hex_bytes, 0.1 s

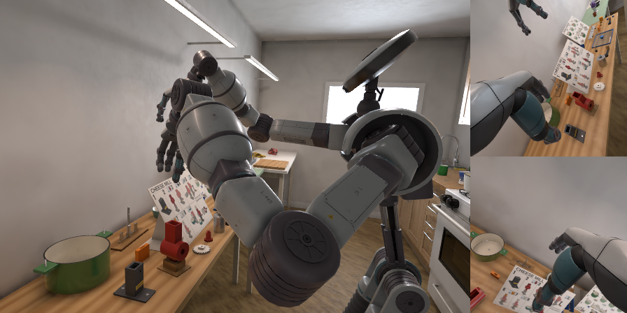R -242 51 1166, 0 100 0, -96 0 28, 119, tips 21 -14 152, 30 130 154, 6 130 155. L -183 190 823, -16 99 -1, 50 8 -86, 80, tips 22 -8 153, 30 -109 155, 6 -108 154. Base. Camera 1453, 1 17 99, 100 -4 0

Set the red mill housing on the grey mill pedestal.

80080080080080080000080080080080080080080080080086E71F8D98397CF9535A47F48568018007EE800800800800800800800
